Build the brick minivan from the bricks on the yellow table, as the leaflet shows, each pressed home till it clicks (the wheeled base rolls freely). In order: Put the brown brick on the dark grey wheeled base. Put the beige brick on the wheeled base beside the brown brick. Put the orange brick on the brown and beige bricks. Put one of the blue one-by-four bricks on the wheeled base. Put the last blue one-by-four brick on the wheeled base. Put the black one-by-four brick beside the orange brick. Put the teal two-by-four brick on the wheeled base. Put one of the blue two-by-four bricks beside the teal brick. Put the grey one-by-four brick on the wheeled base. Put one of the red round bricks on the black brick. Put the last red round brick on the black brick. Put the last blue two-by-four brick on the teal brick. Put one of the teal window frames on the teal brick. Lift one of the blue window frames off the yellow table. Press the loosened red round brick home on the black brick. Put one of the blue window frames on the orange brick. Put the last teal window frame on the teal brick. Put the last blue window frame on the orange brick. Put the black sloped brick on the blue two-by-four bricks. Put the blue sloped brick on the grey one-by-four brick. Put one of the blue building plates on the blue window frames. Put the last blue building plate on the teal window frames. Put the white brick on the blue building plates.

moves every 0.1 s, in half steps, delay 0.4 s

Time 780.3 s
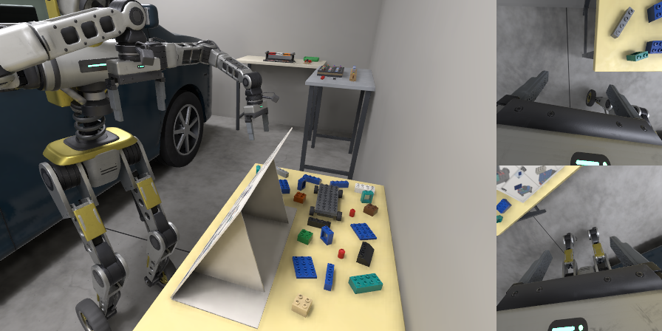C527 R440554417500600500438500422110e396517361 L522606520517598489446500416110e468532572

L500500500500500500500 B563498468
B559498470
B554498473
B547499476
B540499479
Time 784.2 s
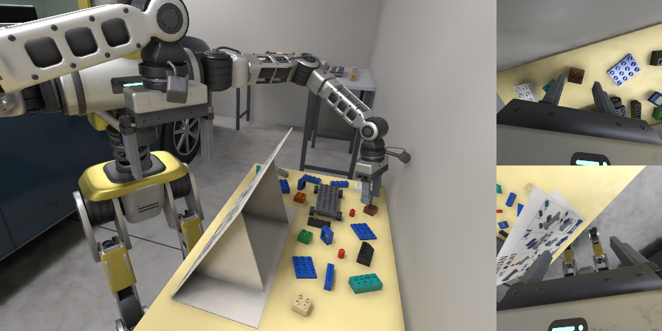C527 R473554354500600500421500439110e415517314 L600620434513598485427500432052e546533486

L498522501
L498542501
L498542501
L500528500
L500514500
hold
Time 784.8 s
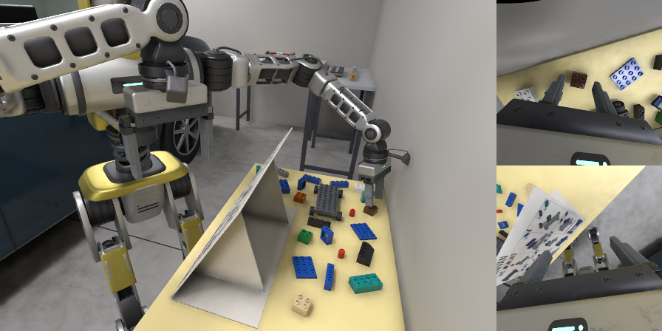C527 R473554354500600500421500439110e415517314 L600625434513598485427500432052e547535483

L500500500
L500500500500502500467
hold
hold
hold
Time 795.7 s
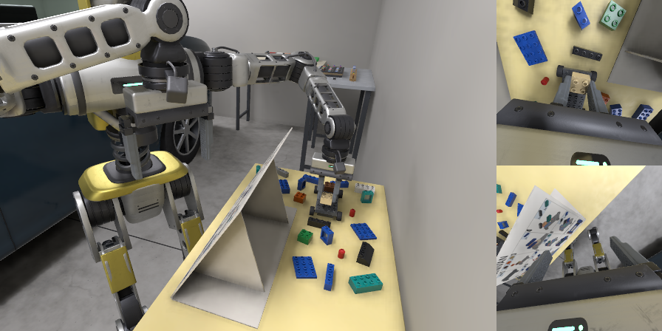C527 R473554354500600500421500439110e415517314 L563614431500600499405500533030e539533496

L503500507
hold
hold
hold
L500512500
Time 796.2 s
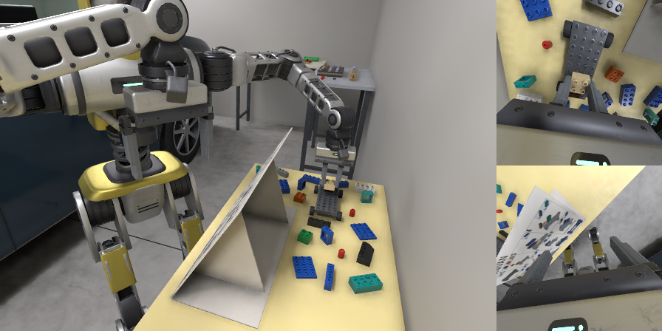C527 R473554354500600500421500439110e415517314 L568614445500600500404500529030e533532503

L500524500
L501526502
L501522502500502500500
L501514502
L501510502
L500516500
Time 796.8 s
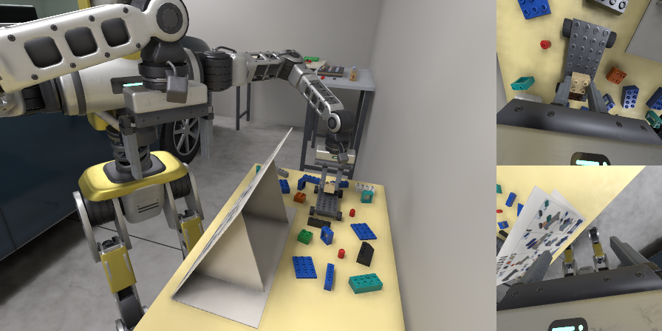C527 R473554354500600500421500439110e415517314 L569618445500600500404500529030e535532501

L498522501
L500524503
hold
L501516504
L501510504
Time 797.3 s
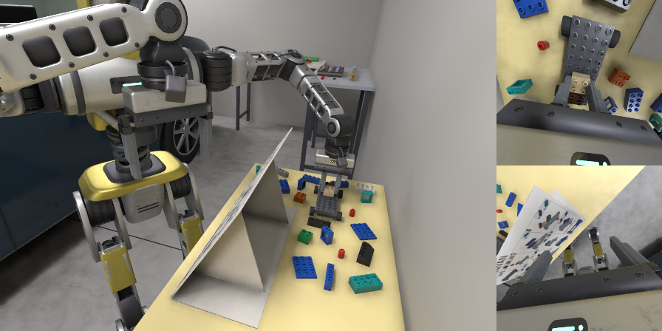C527 R472554354501600500421501439110e415517314 L569620445500600500405500530030e536532500

hold
hold
hold
hold
L500502503
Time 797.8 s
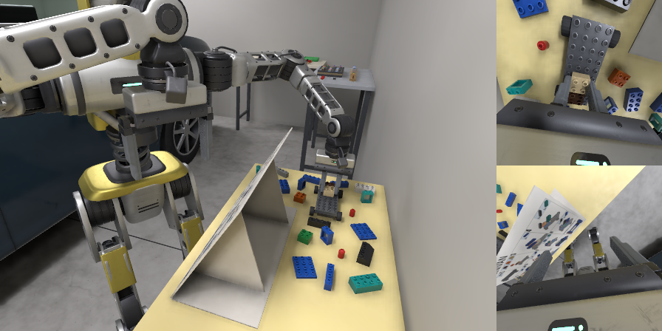C527 R473554354501600500421501439110e415517314 L569620445500600500405500530030e536532500

L500496503
L500494500
hold
hold
hold
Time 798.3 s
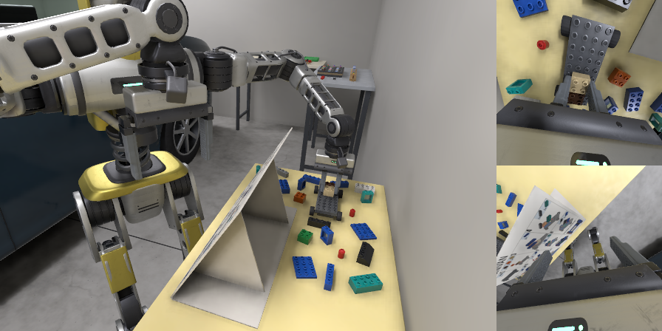C527 R473554354500600500421500439110e415517314 L569620446500600500405500530030e535532501

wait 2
L501502502
L501504502
L500506500
hold
L500504500
L500512500
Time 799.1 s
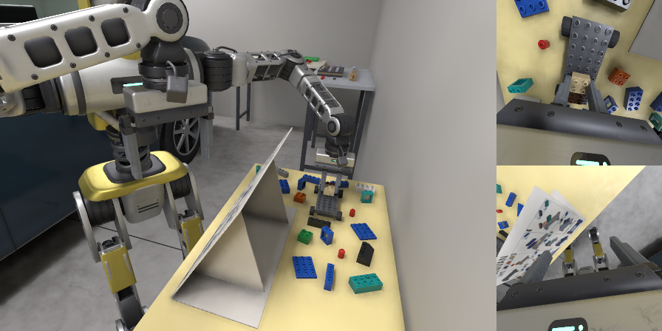C527 R473554354500600500421500439110e415517314 L569620446500600500405500530030e535532501

L500520500
L500520500
L500514503
L501508504
L501502504
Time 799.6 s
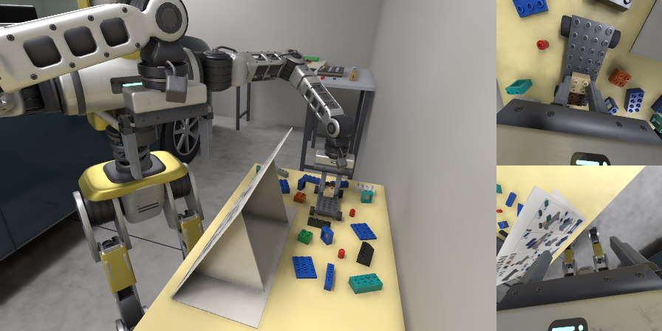C527 R472554354501600500421501439110e415517314 L569621445500600500405500530030e536532500

hold
hold
L500502500500500500511
hold
L500496500
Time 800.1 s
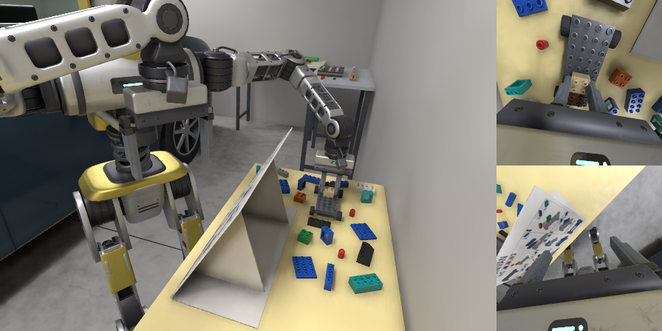C527 R473554354500600500421500439110e415517314 L569621446500600500405500530030e536532500

L500480500e491504507
L496464498e484510512
L476464489500506500500e489506512
L453472479500512500511
L433486484501516502500
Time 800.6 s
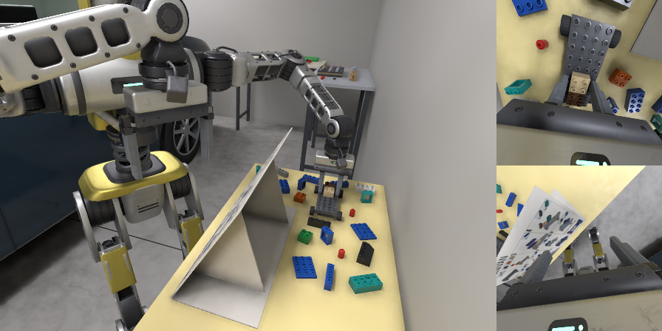C527 R473554354500600500421500439110e415517314 L569620446500600500405500530041e535533501

L428498496501518502500
L437518517500516500500
L453534530498514501500
L467536529498510501500
L479528519500508500500
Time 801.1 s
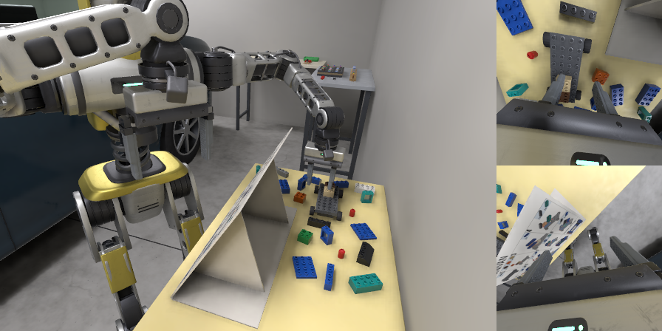C527 R473554354500600500421500439110e415517314 L555614443500600500409500541052e531533505

L491514507e495502504
L497504502e495506504
hold
hold
L500522500
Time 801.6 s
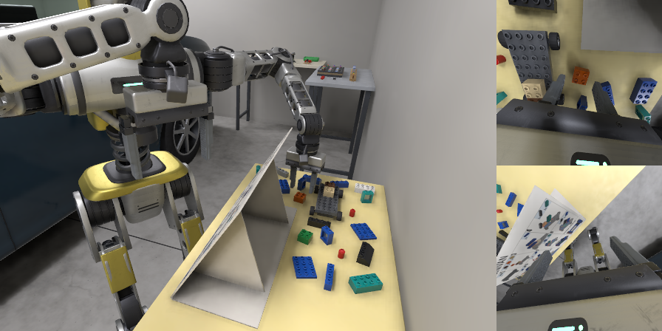C527 R473554354500600500421500439110e415517314 L547621448500600500413500549052e527532509

L498542501
L498540501
L500528500
L500514500
L500504500500502500500
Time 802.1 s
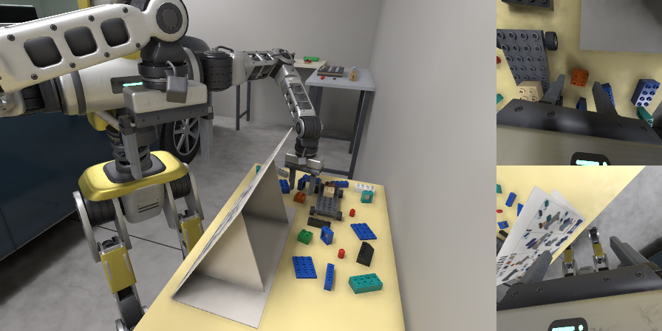C527 R473554354500600500421500439110e415517314 L547626449500600500413500549052e529532507

hold
L500500500500500500466
hold
hold
hold
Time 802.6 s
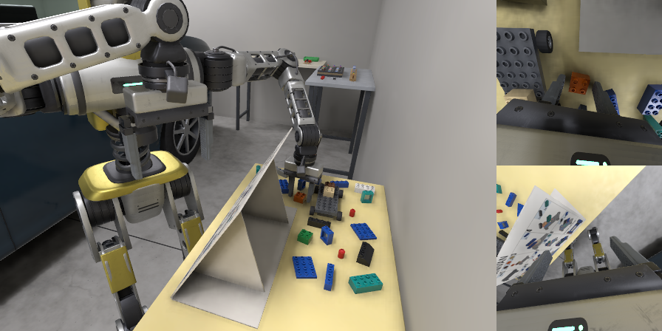C527 R473554354500600500421500439110e415517314 L547629449500600500413500549052e531533505

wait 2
L500488500
L500470500
L503442500500494500500
L508420501500486500500
L533420507500484500500
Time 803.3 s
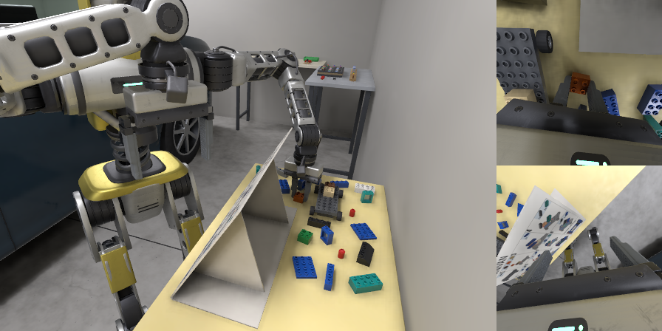C527 R473554354500600500421500439110e415517314 L547628449500600500413500549030e530532506

L561438513500484500500
L584474515500484500500
L591506517500484500500
L575516514500488500500e527508476
L552514510502492499500
